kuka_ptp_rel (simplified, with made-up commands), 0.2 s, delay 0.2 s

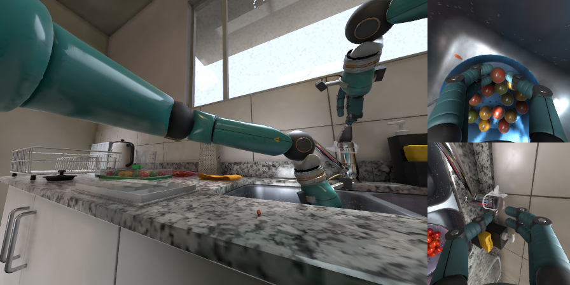R joints 137 59 -81 90 62 -73 67, 718 -111 372, 82 0 -57, 57 -1 82, 21, tips 0 -20 145, 12 19 147, -12 19 147. L joints 118 40 -88 82 -89 58 -87, 603 -35 52, 19 -29 -94, -90 -44 -5, 21, tips 0 19 145, 12 -18 146, -12 -19 146. Torso joints 350. Base. Head 29 -9. Camera 165 41 227, 86 48 15, 49 -87 0

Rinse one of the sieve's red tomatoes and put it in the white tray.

R: PTP_REL {A1 0.01, A2 0.07, A3 0.02, A4 0.09, A5 0.00, A6 -0.02, A7 0.03}
R: GRIP(21.8)
L: PTP_REL {A1 0.17, A2 2.75, A3 -0.90, A4 0.62, A5 -4.16, A6 -1.40, A7 -1.71}
L: GRIP(6.3)
L: SET_index({index_x 0.0, index_y -1.0, index_z 0.7})
